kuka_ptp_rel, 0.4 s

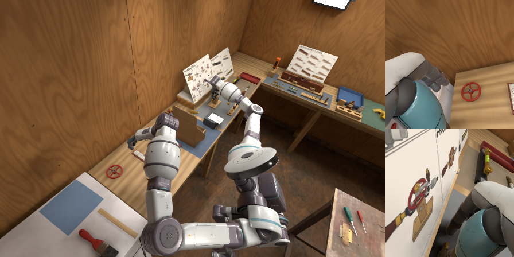R joints -41 73 87 69 49 -89 80, 292 -1089 23, 5 0 -100, -49 -87 -3, 14, tips 21 33 153, 23 81 155, 9 55 93. L joints 153 21 -80 100 81 -98 78, 691 -94 331, 0 0 -100, -100 0 0, 119, tips 22 14 152, 30 -130 154, 6 -130 154. Torso joints 278. Base. Camera 463 553 1191, 0 -70 -72, -99 -10 11

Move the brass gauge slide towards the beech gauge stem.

R: PTP_REL {A1 -1.09, A2 0.32, A3 0.78, A4 -3.77, A5 0.52, A6 1.66, A7 -0.79}
R: GRIP(12.3)
R: SET_thumb({thumb_x -0.1, thumb_y 0.9, thumb_z 0.1})
L: PTP_REL {A1 -0.08, A2 0.03, A3 -0.05, A4 0.09, A5 -0.04, A6 0.05, A7 0.07}
SET_torso({t1 1.0})
